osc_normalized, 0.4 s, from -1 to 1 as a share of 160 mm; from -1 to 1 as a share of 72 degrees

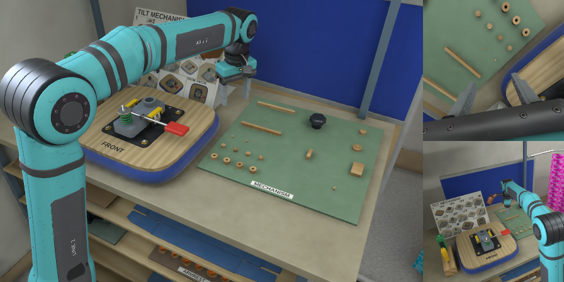R 479 -525 152, 0 1 -100, -25 97 1, 66. Base. Camera -415 -235 739, 76 -18 -63, -25 -97 -1

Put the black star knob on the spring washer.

[-0.058, -0.585, -0.117, -0.004, -0.005, 0.344, -0.21, 0.000, 0.000, 0.000]
